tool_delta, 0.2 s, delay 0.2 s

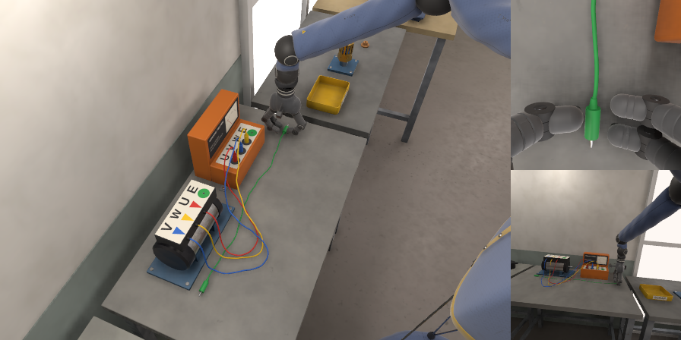R 88 1088 1108, 0 100 -1, -92 0 38, 23, tips 0 -23 159, 15 22 160, -15 22 160. Camera 1099, -1 76 65, 100 2 0

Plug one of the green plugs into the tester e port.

R501499506500500500501t500500500i500500500m500500500
